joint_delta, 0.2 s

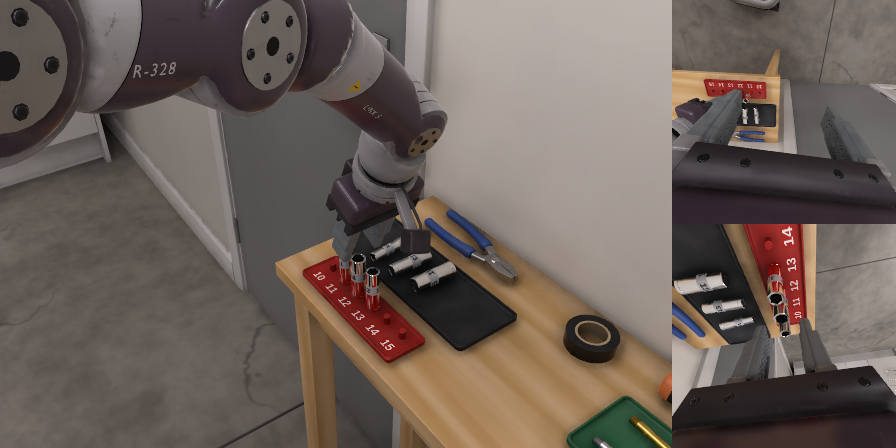R joints -28 72 22 38 31 44 -92, 523 142 99, -4 38 -93, -99 -13 -1, 36. L joints 13 18 13 114 0 36 -13, 398 268 304, 0 0 -100, 0 100 0, 94. Torso joints 895. Camera 232 -436 607, 33 73 -60, 90 -43 -3

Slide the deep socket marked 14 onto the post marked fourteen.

R500501499500498501501500 L500500500501500500500500
